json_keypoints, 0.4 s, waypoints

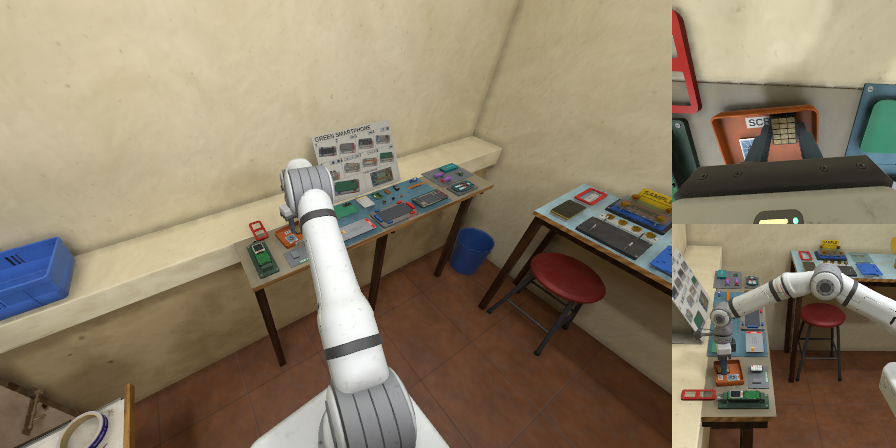R 729 -206 17, -1 0 -100, 7 -100 0, 36. Camera -6 103 712, 63 -42 -65, -55 -83 0
{"arm": {"points": [730.5, -205.7, 136.7, 727.4, -177.7, 16.7, 731.4, -233.6, 16.7]}}

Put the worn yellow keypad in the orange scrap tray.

{"arm": {"points": [730.6, -205.8, 136.4, 727.2, -172.7, 16.5, 731.9, -238.6, 16.4]}}
